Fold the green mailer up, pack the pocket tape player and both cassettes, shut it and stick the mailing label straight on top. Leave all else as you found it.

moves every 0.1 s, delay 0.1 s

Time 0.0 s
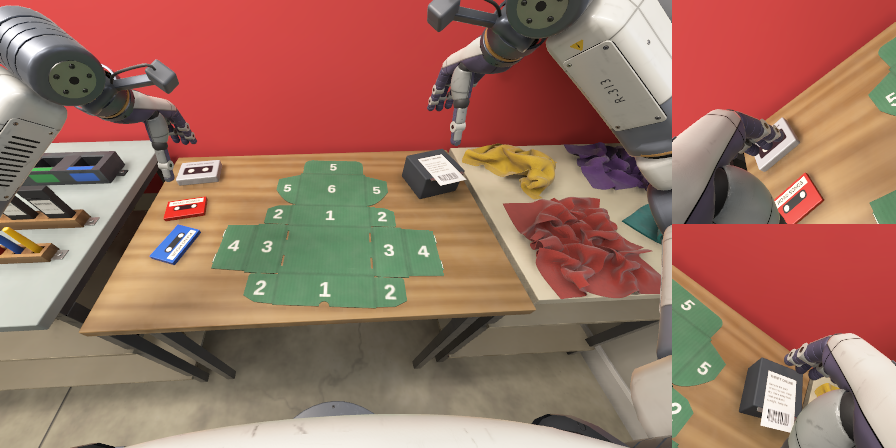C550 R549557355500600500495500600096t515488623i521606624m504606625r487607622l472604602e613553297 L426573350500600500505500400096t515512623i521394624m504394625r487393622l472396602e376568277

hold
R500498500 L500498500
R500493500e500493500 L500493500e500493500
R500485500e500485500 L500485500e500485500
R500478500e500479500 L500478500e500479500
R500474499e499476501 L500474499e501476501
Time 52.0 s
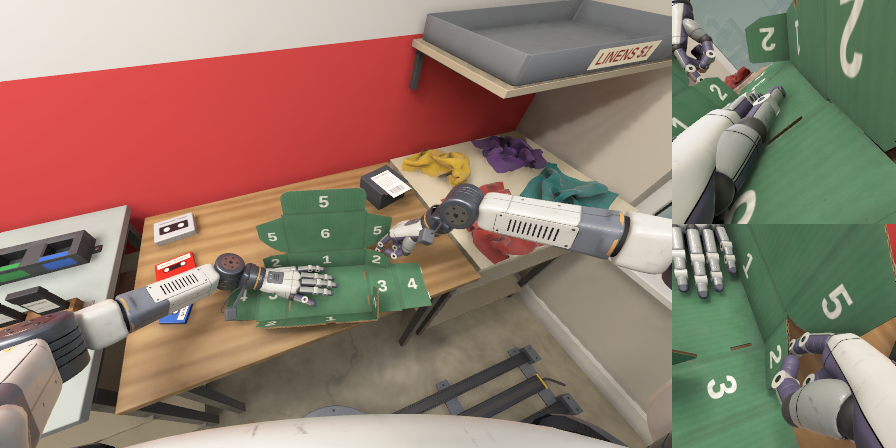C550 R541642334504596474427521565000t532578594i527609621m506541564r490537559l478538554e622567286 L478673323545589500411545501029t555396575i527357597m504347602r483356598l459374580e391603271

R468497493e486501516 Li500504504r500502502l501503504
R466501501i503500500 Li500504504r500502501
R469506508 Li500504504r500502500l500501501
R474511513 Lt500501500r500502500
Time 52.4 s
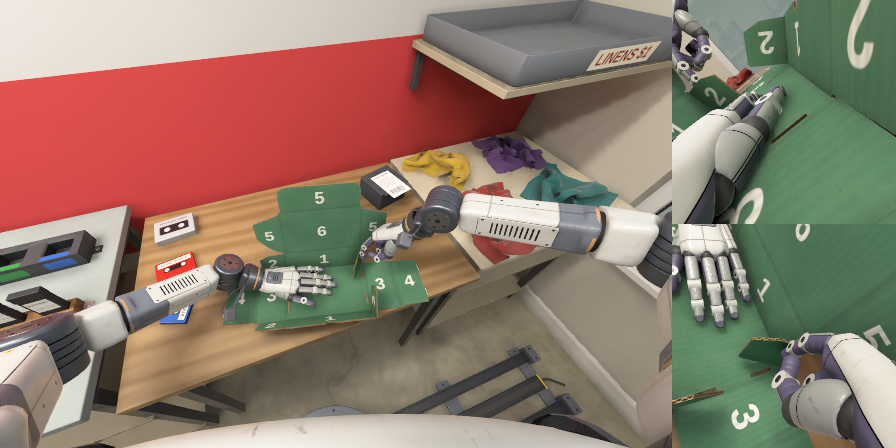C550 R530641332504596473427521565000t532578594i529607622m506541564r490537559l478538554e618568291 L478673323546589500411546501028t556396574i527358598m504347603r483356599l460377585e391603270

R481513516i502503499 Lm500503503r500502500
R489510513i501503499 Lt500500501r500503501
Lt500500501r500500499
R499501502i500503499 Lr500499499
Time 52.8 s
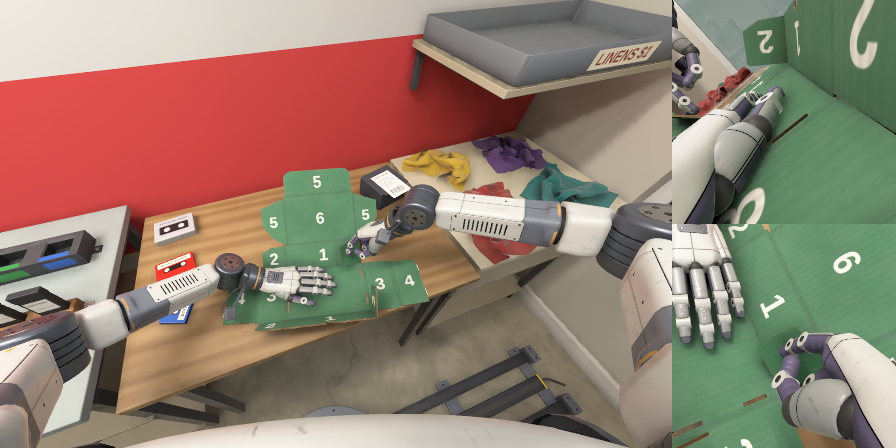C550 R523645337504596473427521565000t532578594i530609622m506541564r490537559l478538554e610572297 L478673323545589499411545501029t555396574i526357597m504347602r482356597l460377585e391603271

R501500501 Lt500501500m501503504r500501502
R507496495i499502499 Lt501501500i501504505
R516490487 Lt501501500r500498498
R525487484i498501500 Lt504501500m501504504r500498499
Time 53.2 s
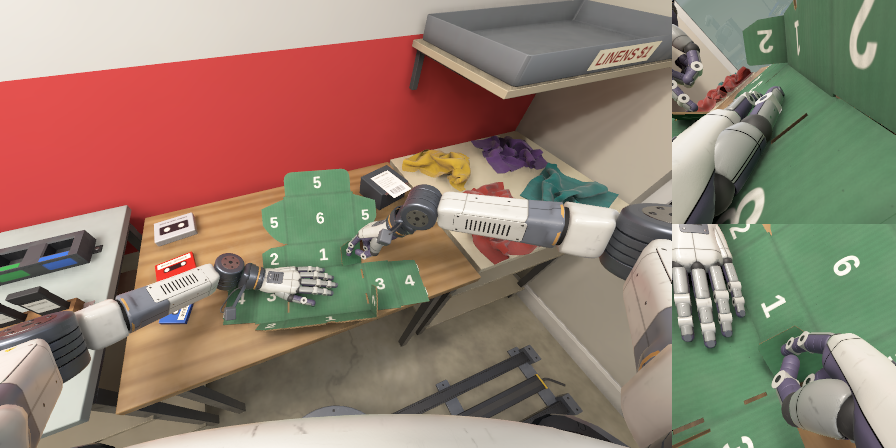C550 R525644335504596473427521565000t532578594i530611621m506541564r490537559l478538554e610572296 L478673323545589499411545501029t554396574i527357597m504346602r483356597l460377585e391603271

R530488488i499500500 Lt504502500i500504504
R530487496i499499501 Lr500502503
R528484503 Lt501501501r500502503
R522477506 Lt503501501r500501502
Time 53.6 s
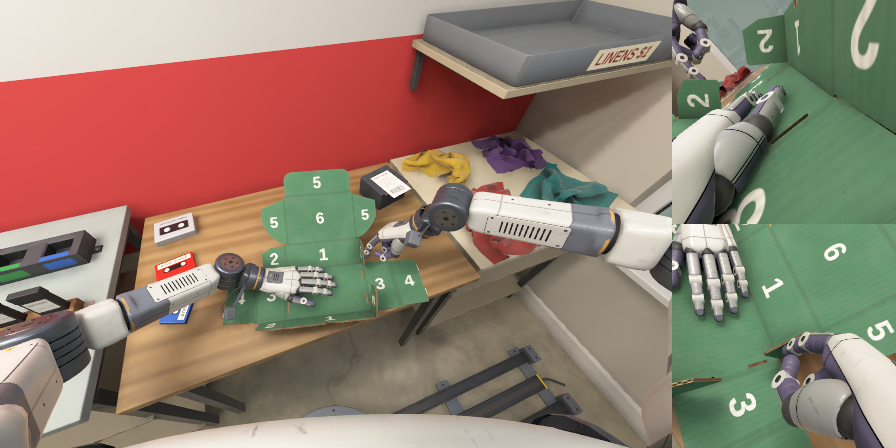C550 R536638331504596474427521565000t532578594i529611621m506541564r490537559l478538554e620568288 L478673323545589499411545500030t556397574i527357597m505346601r483354596l460377585e391603271

R515472506i500499500e509484493 Lt502501501i500504505
R510477502503498504500 Lt498500501r499500500
R508488498507495509500 Lt494499501r500501501
R509496494510493512500
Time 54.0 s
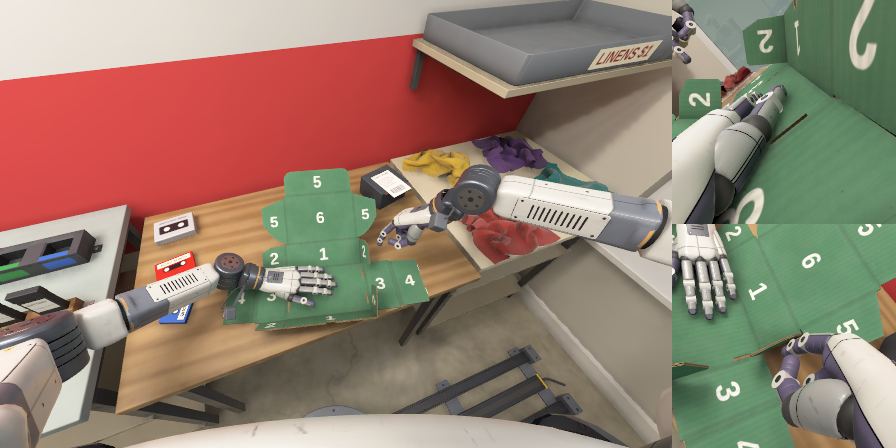C550 R542628333501597477425516564000t532578594i528610621m506541564r490537559l478538554e625562283 L478673323545589499411545500030t556396574i527356597m504346601r482354597l460377585e391603271

R510497494511493512500 Lt496499501
R509497494511493512500 Lm501504505r500501501
R508497494511493513500 Lt498499501r500500499
R508498494511493513500 Lt496499501r500501500
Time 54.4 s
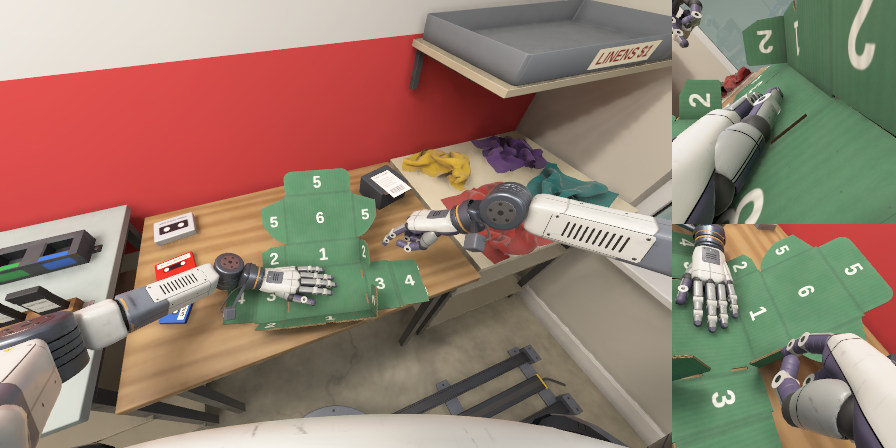C550 R545626331485599492418493556000t532578594i528610621m506541564r490537559l478538554e632562271 L478673323545589500411545501029t553395574i526357597m504346602r482355598l460377585e391603271

R509498494511494513500 Lt497500501m502504504r500500499
R509497495511494513500 Lt499501500m502503503r500501500
R509498495511493512500 Lt501501500m502503503r500500498
R509498495511493512500 Lm501504504r500500497
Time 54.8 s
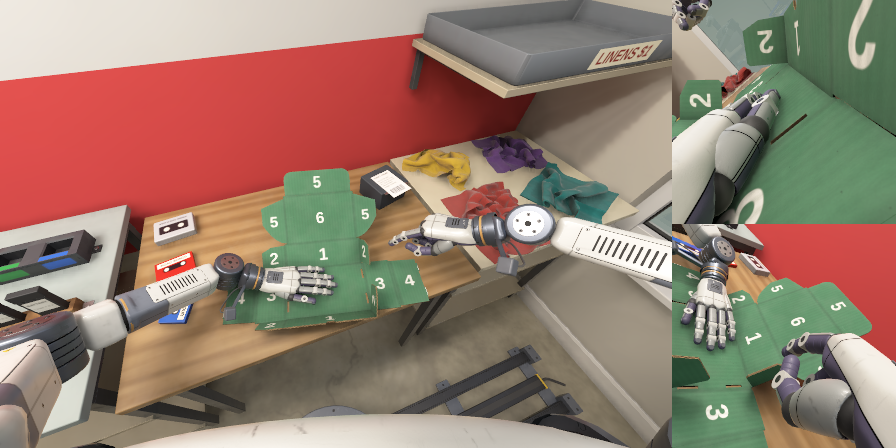C550 R548625328468595505417469546000t532578594i528610621m506541564r490537559l478538554e636562261 L478673323545589500411545501028t550395575i527357597m505347602r482355598l460377585e391603271

R509498494511493513500 Lr500499496
R509498494511493513500 Lt501500500r499498496
R508498495511493512500 Li500504504r500499498
R505498498508495509500 Lr500502503
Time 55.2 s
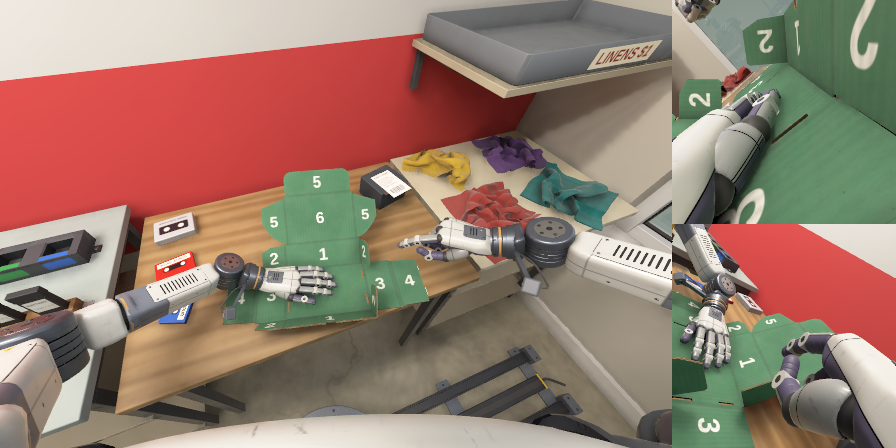C550 R551623326451586515420449532000t532578594i528610621m506541564r490537559l478538554e638564253 L478673323545589499411545500028t550395574i527356597m504346601r482353594l460377585e391603271

R502499500504498504500 Lr500502504
Lr500502504
Lm501505505r500501501
Lr500501501
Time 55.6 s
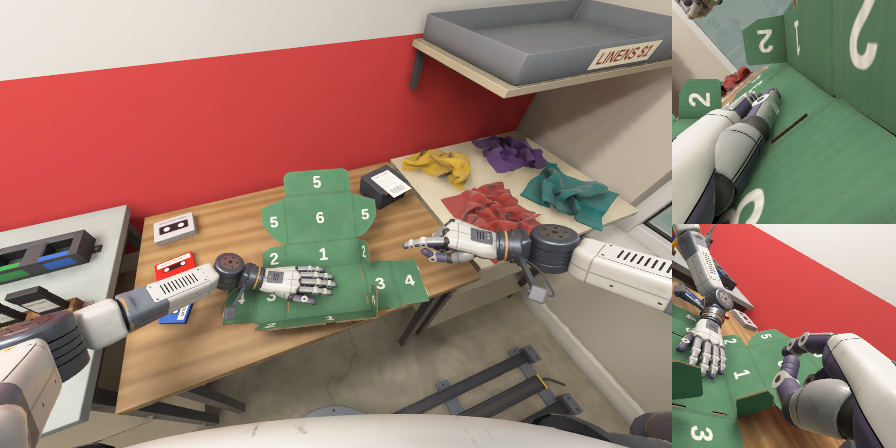C550 R552623326446582518422443526000t532578594i528610621m506541564r490537559l478538554e638565252 L478673323545589500411545500028t550395574i527356597m504346601r482354597l460377585e391603271

Rt500499501 Lr500501501
Rt500489513i499499501m500498508 Lm501505506r500501502
Rt495462529i497498502m499505533r500501501l500500501 Lm501506506
Rt490434531i496495503m500531555r500502505l501500502
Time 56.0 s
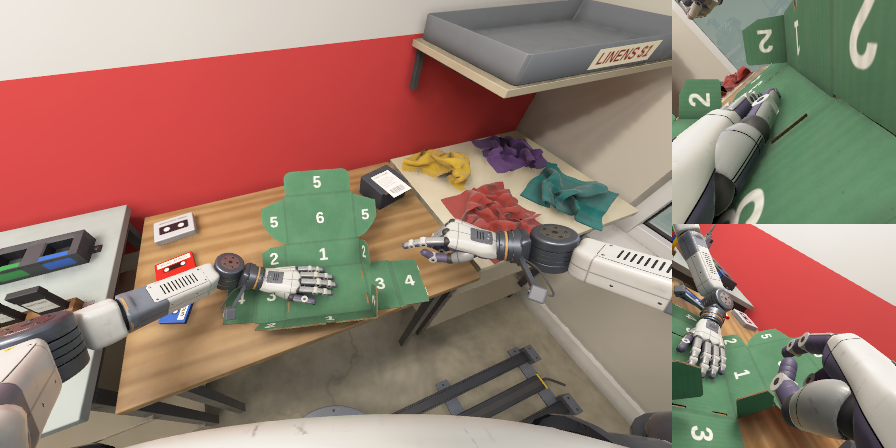C550 R552623326446582518422443526000t533573601i528610622m506539568r490537559l478538554e638565252 L478673323545589500411545500028t550395574i527356597m504346601r482354597l460377585e391603271

Rt486424517i496496502m501564551r500501505l501501504 Lm501505506
Rt487445503m501561529 Lm501506507
Rt491468496m501536508r500500502l500501503 Lr500501501
Rm500514499r500501501 Lm501506506
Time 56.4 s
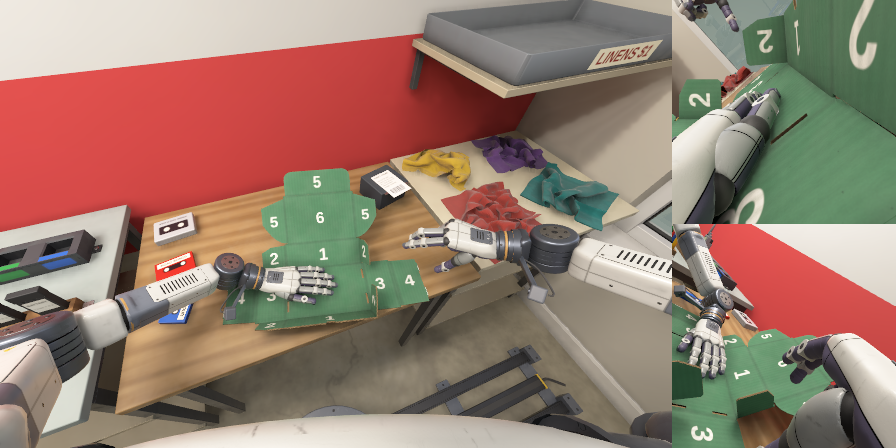C550 R552623326446582518422443526091t518496625i524606624m506598626r490539563l479538558e638565252 L478673323545589500411545500028t550395574i527357597m504346602r482354597l460377585e391603271

Rm500505499r500501501
Rr500501501 Lr500502502
Rr500501501
Rr500501501
hold
Rr500500501 Lm501505506
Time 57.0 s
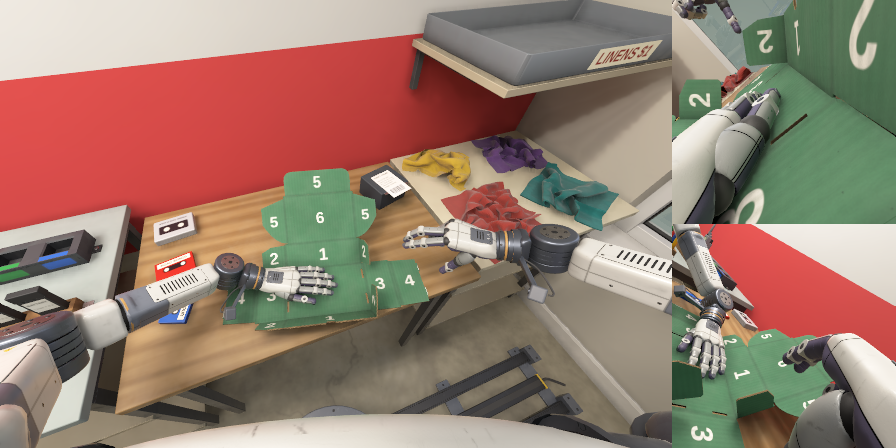C550 R552623326446582518422443526096t515488623i524606624m506606625r490540566l478539559e638565252 L478673323545589500411545501028t550395574i527357597m504346602r482355597l460377585e391603271

hold
Lr501502502
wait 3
R503507498501499503500t500511501i500492501m500494500 Lr500502503
R506514495501498505500t500517501i500484501m500487500
R508519493501497506500t500516501i500485501
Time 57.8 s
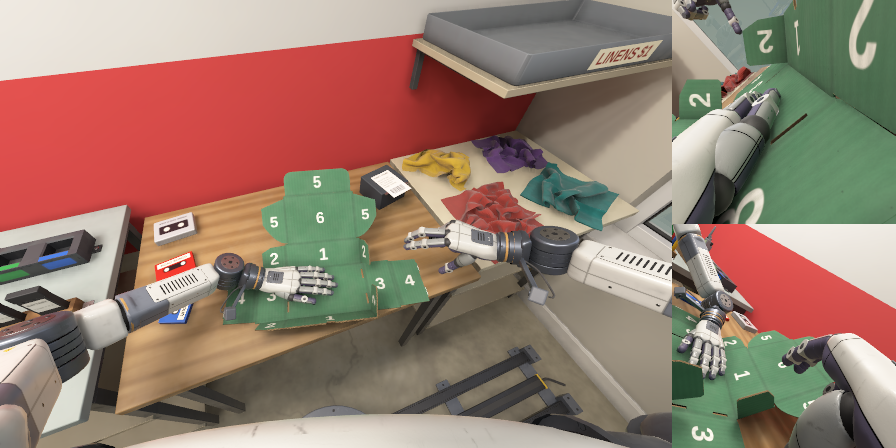C550 R553624325444581518423441525094t515493624i523601625m506603625r490540566l478539559e638566251 L478673323545589500411545500028t550395574i527357597m504346602r482355597l460377585e391603271

R510521493502497507500t500513500i500487500m500488500 Lr500502502
R512525490502496508500t500507500i500495500m500488500
R513529488502496509500t500505500i500495500m500495500
R514531488503496510500i500497500m500495500e486541485
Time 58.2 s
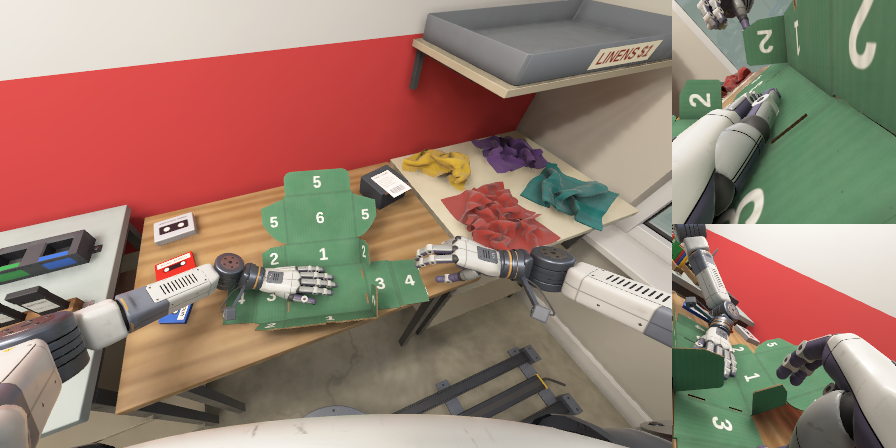C550 R556633321435574517429433520063t515509624i523586625m506587625r490540566l478539559e637576247 L478673323545589500411545501028t550395574i527357597m504346602r482355597l460377585e391603271

R513531489503496510500t500504500m500499500e483543486
R511531490502496509500t500512500i500495500m500495500r500501498l501501498e480542488
R506529493501496506500t500504500i500498500m500498500r500501500l501500500e479538493
R501527497500498503500t500497500i501500500l500500501e479532496
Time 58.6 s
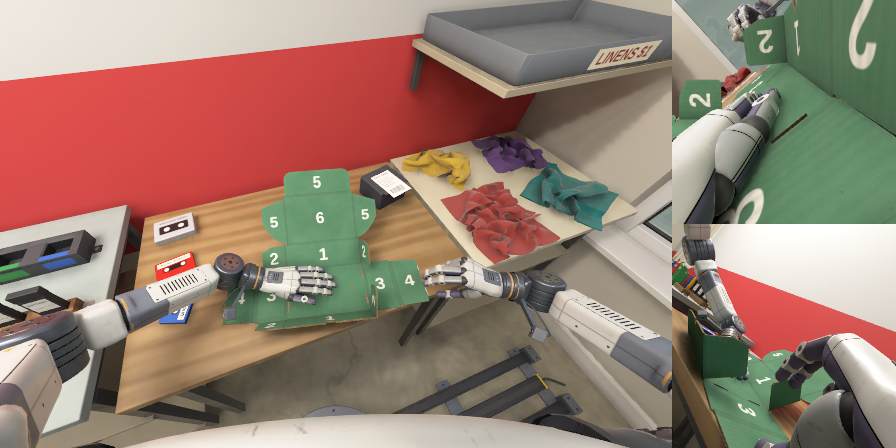C550 R561645316424563516438423513051t515516624i523582625m506583625r490540565l479539558e630593241 L478673323545589500411545501028t550395574i527357597m504346602r482355597l460377585e391603271

R498526500500499502500i500502500r500500501e480527499
R496525502e481525500
R492520503e482522500 Lm501506505
R488511504e484518498 Lr500502503
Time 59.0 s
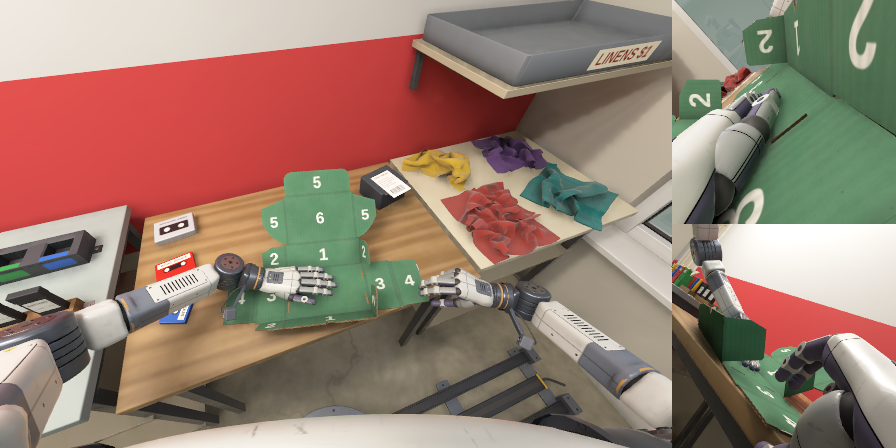C550 R560656316422561515440421512057t515511624i523583625m506583625r490541566l478539560e622605240 L478673323545589500411545501028t550395574i527357597m504346602r482355597l460377585e391603271

R485505505e486515497
R484502505e489512498
R487491505499500496500e500500498 Lm501504505r500502502
R491474504498500491500t498502500e517482496 Li500503505
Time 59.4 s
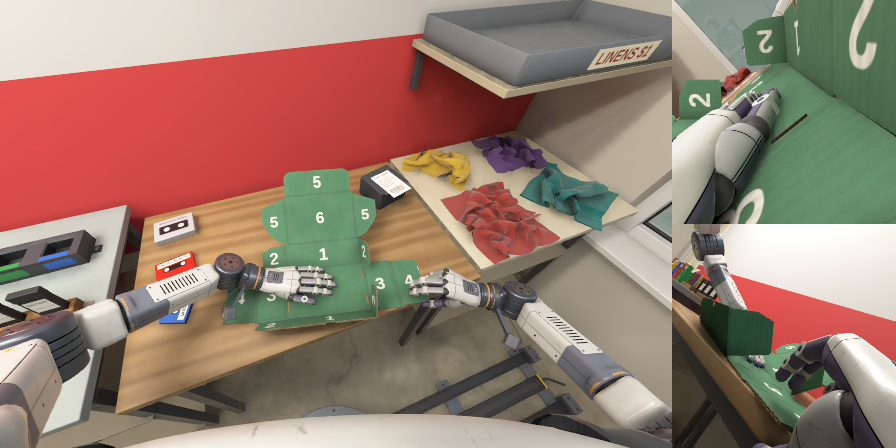C550 R554657317423562515439421512060t518508624i523583625m506583625r490541566l478539560e616612239 L478673323545589500411545501028t550395574i527357597m504347601r482355597l460377585e391603271

R491460503498500487500t496505500e528468498 Lr500501501
R488457502498500485500t494507500e531462503 Lm501506507
R483458502498500484500t493508500 Li500503503r501502502
R478461500497500484500 Lr501503503
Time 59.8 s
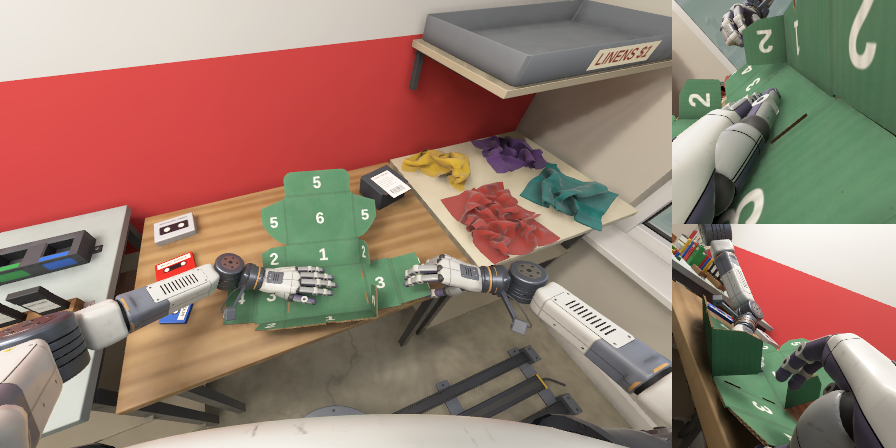C550 R550643318436576513426435515058t515510624i523583625m506583625r490541566l478539560e624602239 L478673323545589500411545501028t550395574i527356597m504346602r482354597l460377585e391603271

R473464499497500484500t498504500 Lr500502502
R470469498497500484500 Li500504504r500503502
R467472498496500484500t500502500
R464476498496500484500t501502500
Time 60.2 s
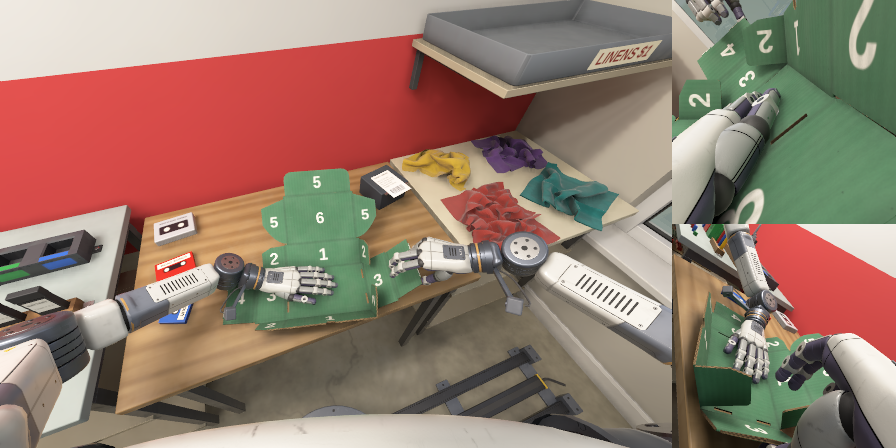C550 R540630317456589509412455517056t512512624i523583625m506583625r490541566l478539560e632588247 L478673323545589500411545501028t550395574i527357597m504347602r482355597l460377585e391603271

R461481497497500485500 Lr500501502
R459486497497500485500t502501500 Lr500501501
R458491497496501484500 Li500503505r500501502
R457496498496501484500t502500500 Lr501503504
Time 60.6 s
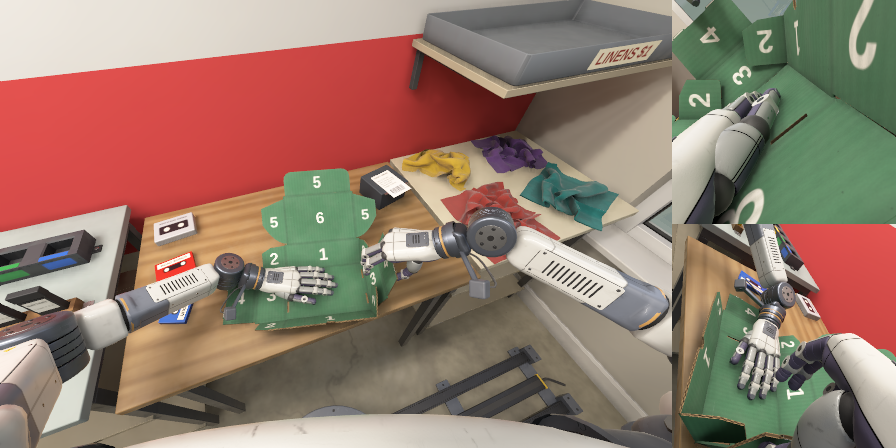C550 R524623315477597504405476518056t513512624i523583625m506583625r490541566l478539560e627589263 L478673323545589500411545501028t550395574i527357597m504347602r482355597l460377585e391603271

R457502498497501484500t502500500 Lr500502503
R458507497497501484500t502500500 Lr500503503
R461514497497500484500 Li500505505
R465523497497500484500t502501500
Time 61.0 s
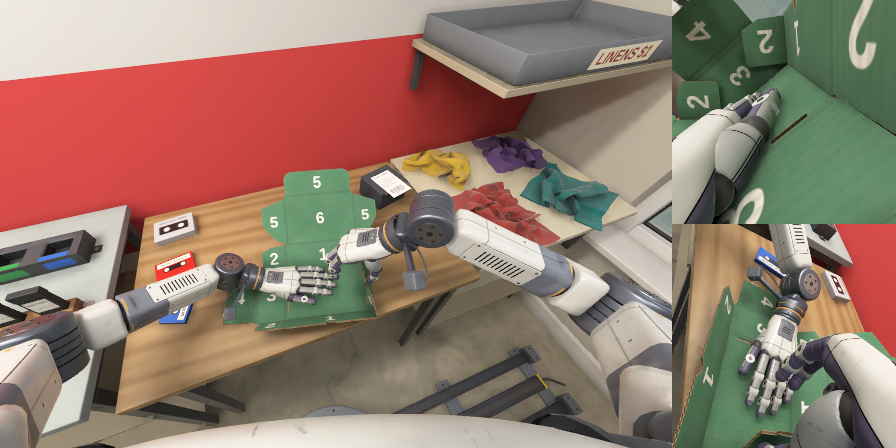C550 R508624314500600500402500520057t514511624i523583625m506583625r490541566l478539560e609597283 L478673323545589500411545501028t550395574i527356597m504347602r482355597l460377585e391603271

R475522498498500488500t502501500
R488512499499500494500 Li500503504m501506506r501503504
R505499501500500502500
R523488503502500510500 Li500503503
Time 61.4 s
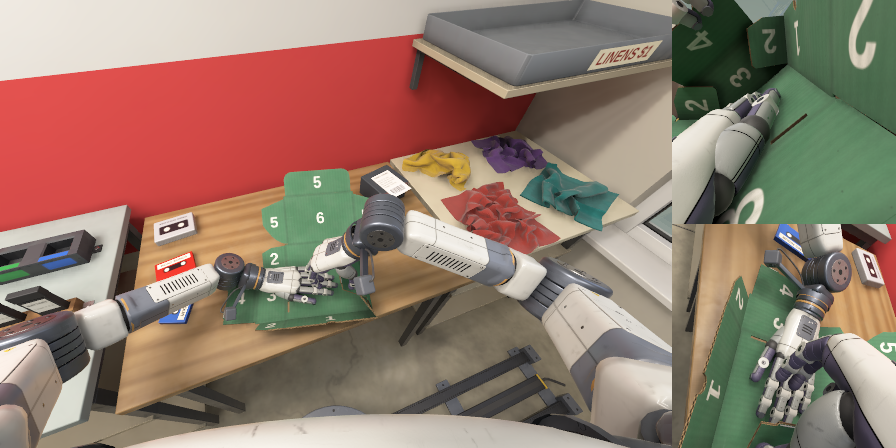C550 R500630313514599497403514519057t515510624i523583625m506583625r490541566l478539560e594600293 L478673323545589500411545501028t550395574i527356597m504347602r482355597l460377585e391603271

R535481504503500515500 Lr500503503
R540480504503500517500
R541486504503500518500
R543495505503500517500 Li501502502m501505505
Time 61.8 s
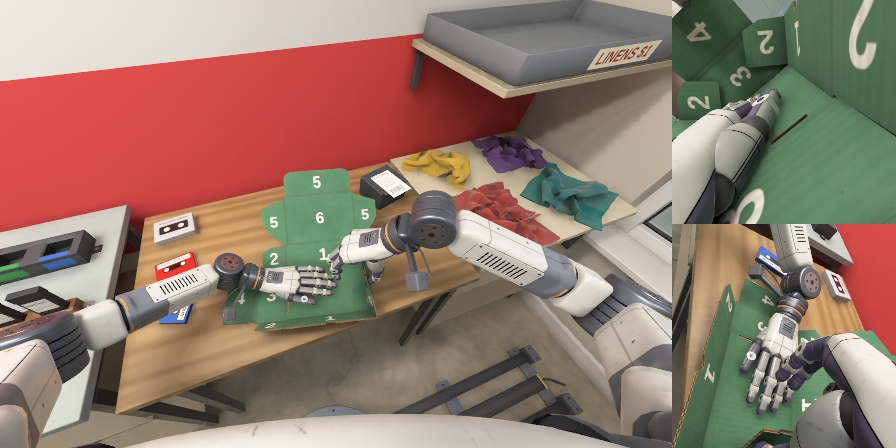C550 R513623314494600501402494519057t516511624i523583625m506583625r490541566l478539560e610597282 L478673323546589500411546501027t550395574i527357598m504347602r482356598l460377585e391603271

R544499505503500516500t500501500 Lr500502502
R545500506502500515500t499500500
R545498506502500513500
R545497506502500510500 Li501502501
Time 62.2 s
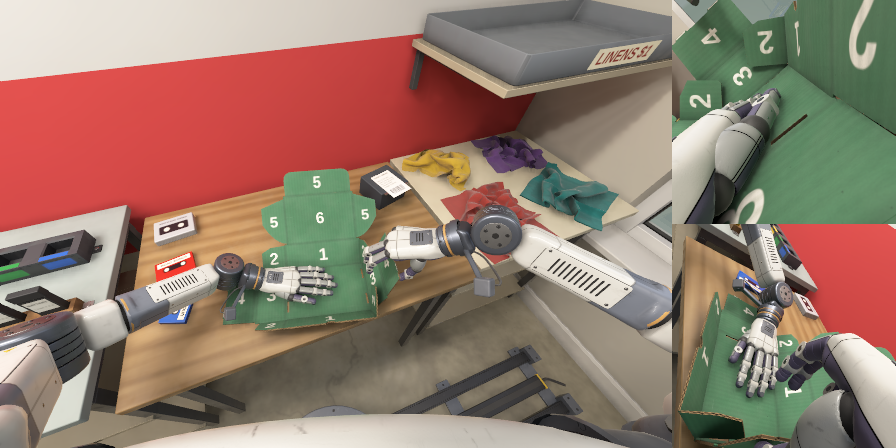C550 R530622316472596505406471518057t516511624i523583625m506583625r490541566l478539560e628587262 L478673323546589500411546501027t550395574i527357598m504347602r482356598l460377585e391603271

R535496505502500507500 Li501502501
R517498503501500504500 Li501502501
R504500501 Li501501500
Li501500499
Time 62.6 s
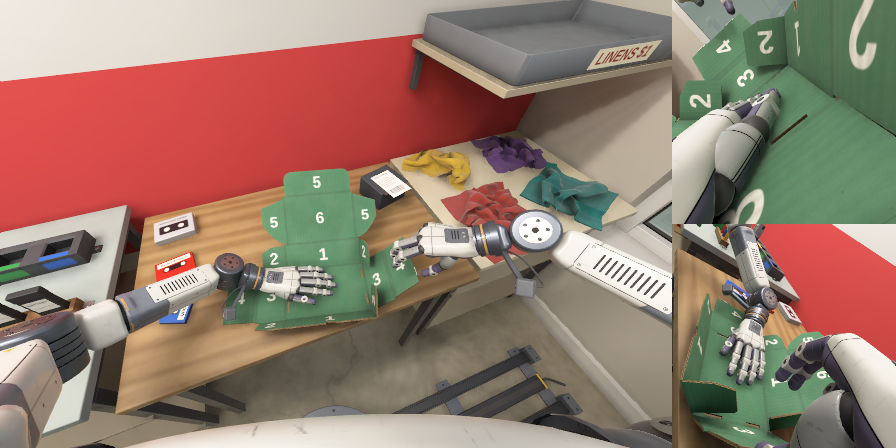C550 R541620317463593508409462518057t515511624i523583625m506583625r490541566l478539560e635579252 L478673323546589500411546501027t550395574i527357598m504347602r482356598l460377585e391603271

Li501500498
R500500501 Li501499497r501502503
Li501498496m501505505
R497501499499504498500t500505500i500495500m500495500 Li501499496r501502503
R493501495497510495500 Li501498495m501505506r500502502
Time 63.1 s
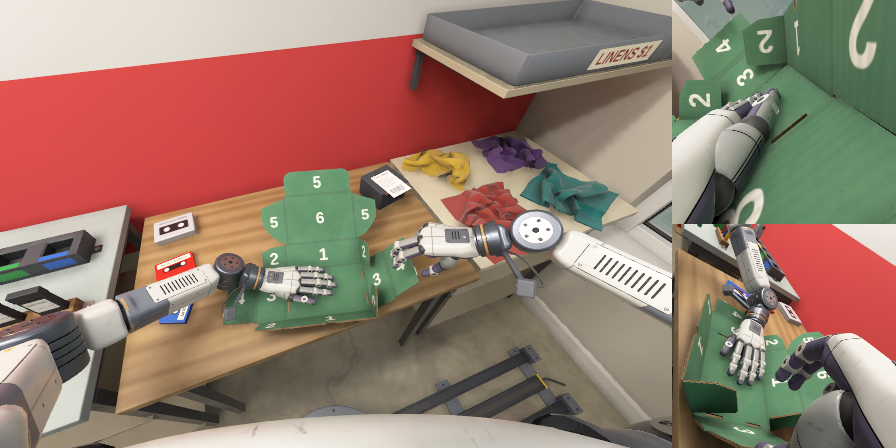C550 R541620317464593508409463518057t515511624i523583625m506583625r490541566l478539560e635578252 L478673323545589500411545501028t551395574i527356596m504347602r483355597l460377585e391603271

R491501491496515492500t500505500i500495500m500495500 Li501497493r500501502
R490501490496517492500t500504500i500495500m500495500 Li500500501
R489501491497517492500t500504500i500496500m500495500 Li499504506
R488501491496517493500t499500500i500499500m500499500 Lt501500500i499504507r500503504
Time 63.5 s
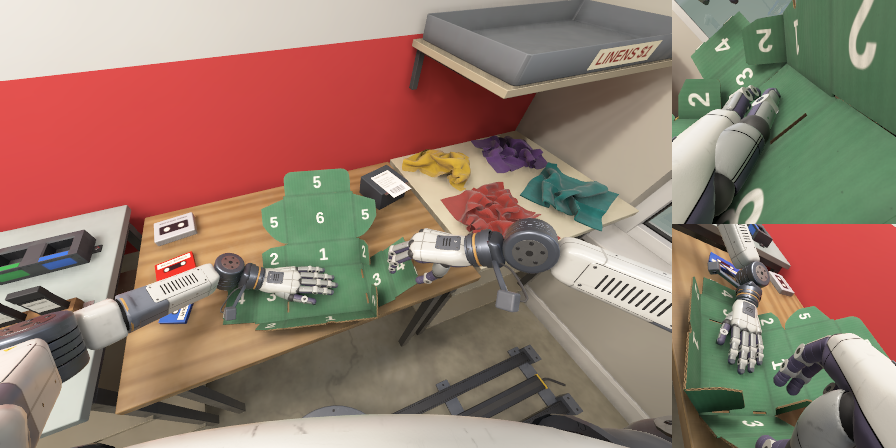C550 R538621314475596509412474539044t515517624i523576625m506576625r490541566l478539560e636575252 L478673323545589500411545501030t550395574i528353592m504346601r483354597l460377585e391603271

R487502494496517493500t500509499i500496499m500496499r500500499l501500499 Li499502503r500504504
R486504499497518494500t500502500i500499500m500499500r500499500 Lm501506507r500505505
R483506506498519495500t501509499i500495500m500495499r500500499
R479507511498520496500t500497501i500501501m500501501r500500501 Lr500502502
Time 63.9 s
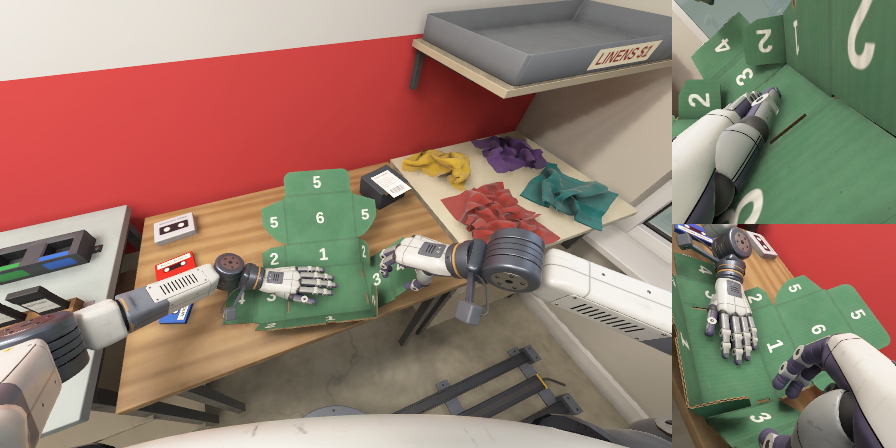C550 R533622312487599509422484560036t515522624i523573625m506573625r490540566l479539559e633582255 L478673323545589500411545501028t551394574i527356596m504346602r482355597l460377585e391603271

R474509511498520497500t500497500l500500501 Li500502502r500502502
R470510507499519499500 Lm501507507
R468511501499519499500e454545517 Lt500501501
R467511494499519499500e450543513 Lm501506506r501503503
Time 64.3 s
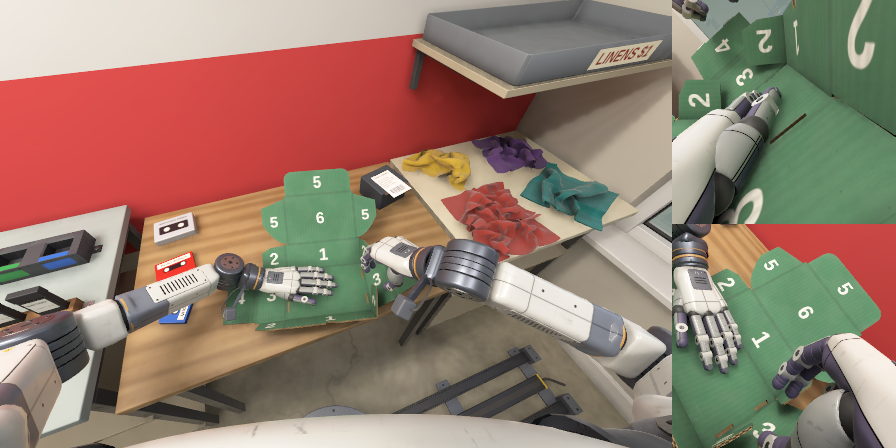C550 R522626315492599510441487580039t515520624i523574626m506574626r490540566l479539560e618602263 L478673323545589500411545501028t551394574i527356596m504346602r482355597l460377585e391603271

R469511488500520499500e448540507 Li500502503
R473512482500519499500 Lt500500501
R478512477499519499500 Li499502503m501506506r500503504
R484512474499519499500 Li499502502
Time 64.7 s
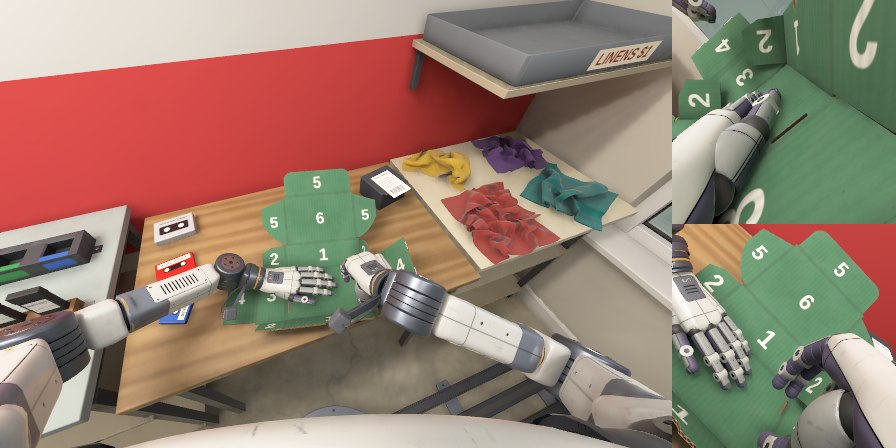C550 R510630309496599510465489593039t515519624i523574626m506574626r490540567l479539560e598618266 L478673323545589500411545501028t551395574i527356596m504346602r483355597l460377585e391603271

R489516477500517499500 Li500501501
R491524485500513499500 Lt500501500i500501501
R494531492499508500500 Lt501501500i500503503m502506507
R497535496e505503486 Lr501503503
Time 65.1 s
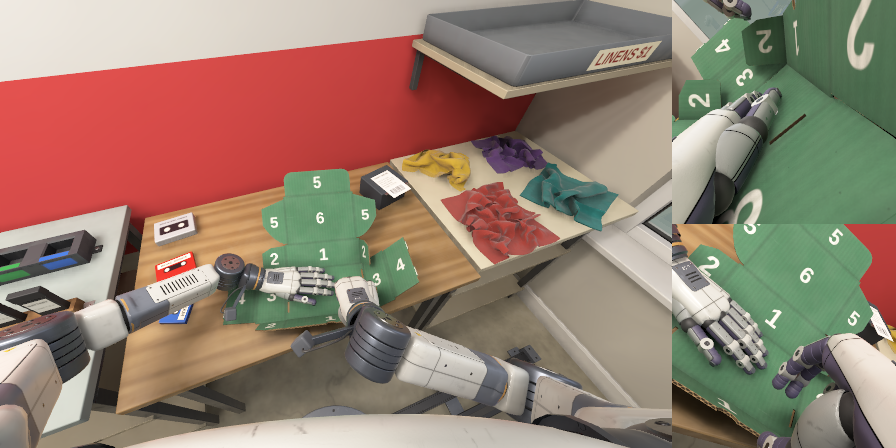C550 R505638300499599510486489598039t515519624i523574626m506574626r490540567l479539560e585627260 L478673323545589500411545501028t551395574i527356596m504347602r482355597l460377585e391603271

R500528498500501500500e509500491
R501514500 Lt501501501
Lt500500501r500503503
hold
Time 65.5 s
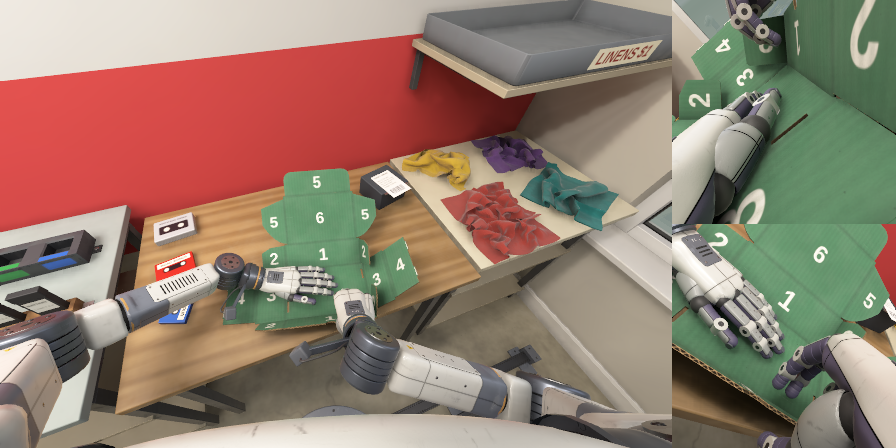C550 R505647299499599510488490599039t515519624i523574626m506574626r490540567l479539560e587628255 L478673323545589500411545501028t551395574i527356596m505347602r483355597l460377585e391603271

hold
Lt499500500
Rt500505501i500494500m500494500
R499500503
R499499504t500505500i500493499 Lt499500500i499503503
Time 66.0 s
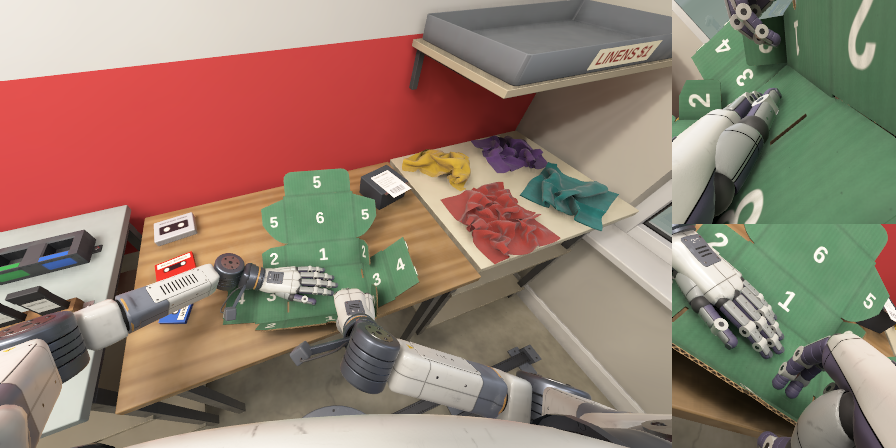C550 R505647299499599510488490599038t515520624i523573626m506573626r490540567l479539560e587628255 L478673323545589500411545501028t551395574i527356596m504346602r482355597l460377585e391603271

R499498505t500506500i500493500m500494500 Lt499500500m501507506
R500498506t500506500i500494500m500494500 Li499503504
R500498506t500505500i500495500m500494500 Lt499500500r500503504
R499498505499500500500t500505500i500494500m500494500
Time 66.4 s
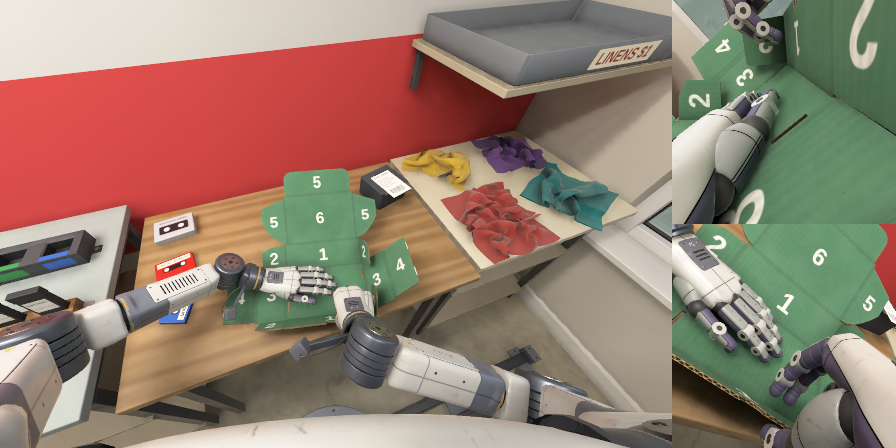C550 R505646301499599510488490599022t515527625i523564626m506565626r490540567l479539560e586628256 L478673323545589500411545501027t549394574i527356596m504347602r483355597l460377585e391603271

R499499505t500506500i500494500m500494500 Lm501505506
R499499506498500500500t500506500i500494500m500494500
R500499506498500499500t500500499i500494499m500494499 Li500503503r500502503
R500499506497500499500i500494499m500494499 Lm502507507
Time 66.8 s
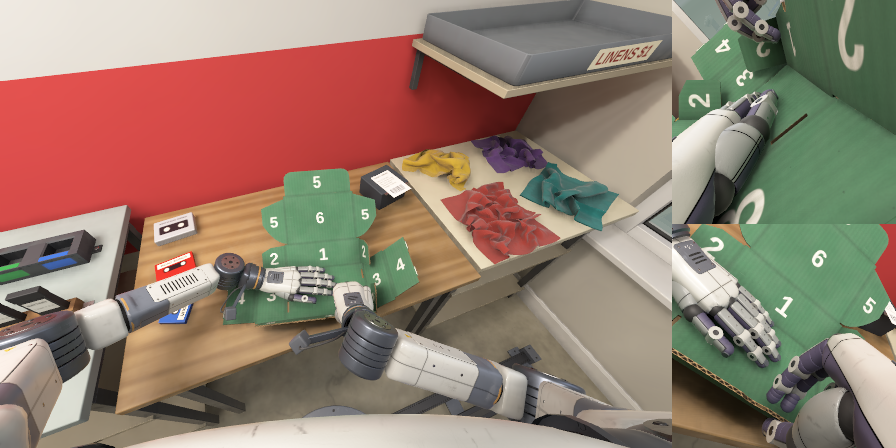C550 R504645303499600509488491599010t515533625i523557626m506558626r490540567l479539560e585628258 L478673323545589500411545501027t548394574i527356597m504347602r482355598l460377585e391603271

R499499506497500500500t500503499i500497500m500499499 Lr500503503
R499499507497500500500t500513497i499497499m500497498r500500498l500500499 Lr500506506
R499499507497500500500t502525492i498493496m500493495r500500497l500500497 Lm501507508r500505505
R499500506496500499500t504533485i497487493m499487493 Lm501507508r499502502
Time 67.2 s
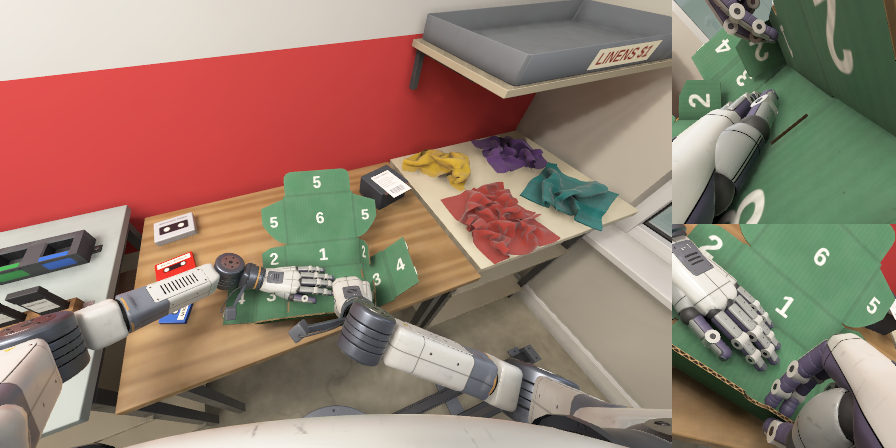C550 R504645305499600505488495599004t515534624i523552625m506553624r490540566l479539560e584628260 L478673323545589500411545501027t548394574i527357597m505347602r482355598l460377585e391603271

R499504505496500499500t504531485i497486493m499487493r500500497l501500497
R500507504497500500500i497485493r500500497l501501497 Li499503503m501506507
R500510503496500500500
R500512503496500499500i495487494r500500497l500500498
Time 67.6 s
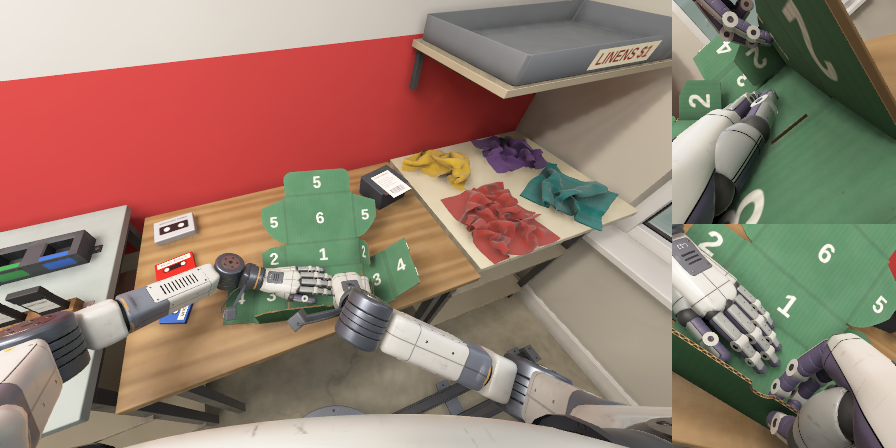C550 R504645307500600500488500599000t515539623i525551624m503551623r491540562l479539556e582628262 L478673323545589500411545501027t548394574i527357597m504347602r482355597l460377585e391603271

R500512502t504531484l500500498 Lm502505506r500503502
Ri494490495r499500497l500500498 Li500503504
Lm502506507
Ri496488494m503490494r500501498l500501498 Lm502507507r501502502
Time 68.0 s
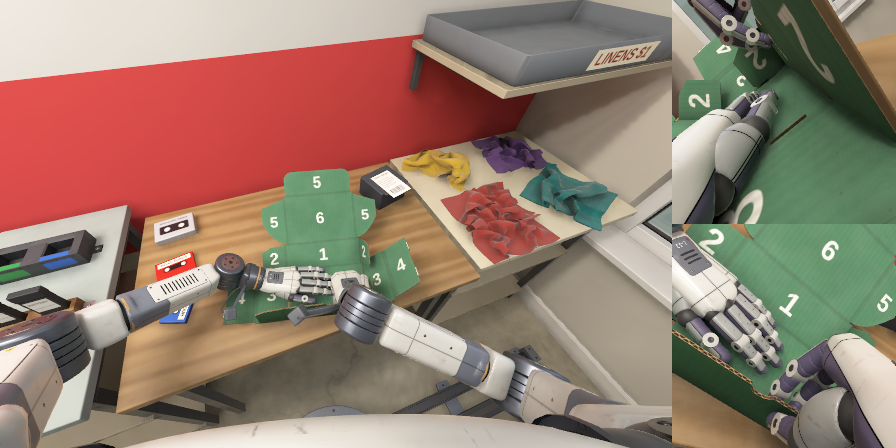C550 R504646308500600498488502599000t514538623i524550624m502550623r490540559l479540553e581628263 L478673323545589500411545501027t548394574i526356596m504346602r482355597l460377585e391603271

Lm502506506r501501501
L499502499
R501511500r499501499l500501499 L499491499i500503503m501505505
L494479498500500504500t502500501m502506505
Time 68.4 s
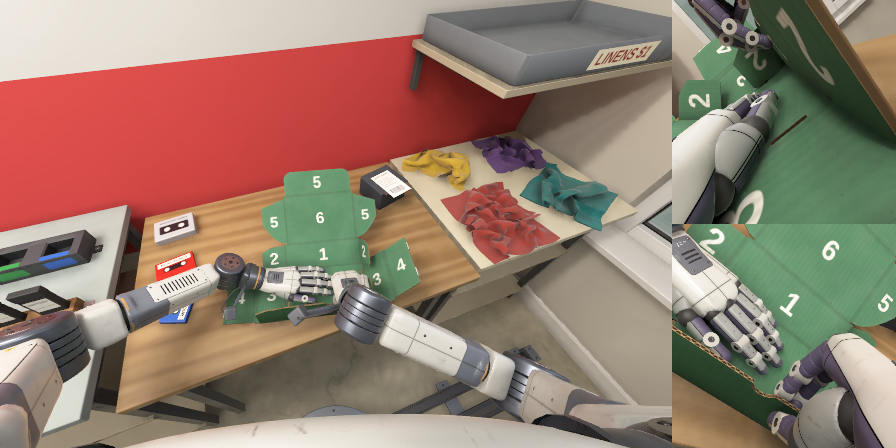C550 R504646308500600498488502599000t514539623i520551624m503551622r491541557l479541552e581628262 L478673323545589500411545501027t548394574i526357597m504347602r482356597l460377585e391603271

L486469496500498505500t504501500r500501502
Rr500501499 L475466493500496506500t506501500i500498498m499497497r500500501e469465491
L464467489499494508500i500497497r500499500e464459484
L456467487499492509500t504501500m498495496e463456477
